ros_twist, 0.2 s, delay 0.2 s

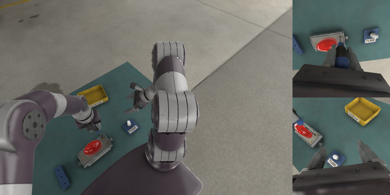R 385 -257 179, 51 52 -68, 72 -69 1, 85. L 377 -50 195, 2 -3 -100, -32 -95 2, 30. Base. Camera -3 -50 857, 43 -38 -82, -66 -75 0

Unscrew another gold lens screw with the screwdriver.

right_twist: {linear: {x: 0.000, y: 0.000, z: 0.000}, angular: {x: 0.00, y: 0.00, z: 0.00}}
right_gripper: {position: 0.085}
left_twist: {linear: {x: 0.000, y: 0.000, z: 0.000}, angular: {x: 0.00, y: 0.00, z: 0.00}}
left_gripper: {position: 0.021}
cmd_vel: {linear: {x: 0.000, y: 0.000}, angular: {z: 0.00}}
